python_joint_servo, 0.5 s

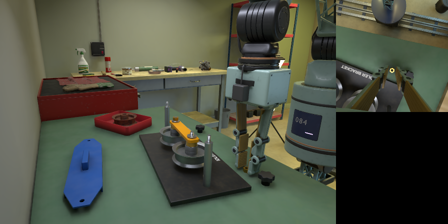R joints -17 42 114 0 24 13, 698 199 30, 0 0 -100, -7 100 0, 28. Torso joints 160. Camera 1119 573 314, -43 -86 -28, -89 45 0
arm.servo_j([-0.290, 0.734, 1.994, -0.006, 0.419, 0.223])
arm.gripper.move(0.028)
torso.move(0.160)

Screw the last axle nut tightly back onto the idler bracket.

arm.servo_j([-0.287, 0.739, 1.997, 0.013, 0.407, 0.202])
arm.gripper.move(0.000)
